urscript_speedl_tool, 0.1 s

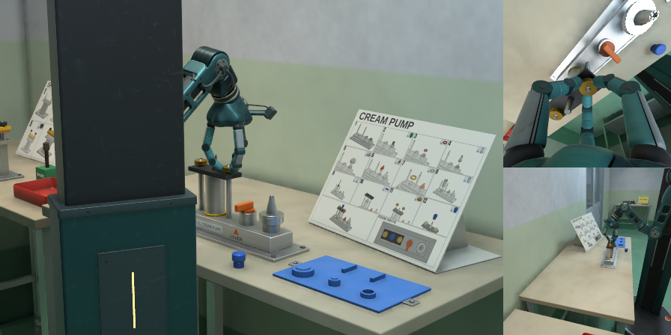R -49 382 1732, 0 100 0, -53 0 -85, 22, tips 0 -18 151, 17 10 151, -18 10 152. Base. Camera 1397, 0 22 98, 100 0 0

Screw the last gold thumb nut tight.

speedl(in_tool([0.000, 0.000, 0.000, -0.03, -0.03, 0.15]), a=5)
rq_move(243)
set_thumb([0.000, 0.000, 0.000])
set_index([0.000, 0.000, 0.000])
set_middle([0.000, 0.000, 0.000])
set_base([0.000, 0.000, 0.00])
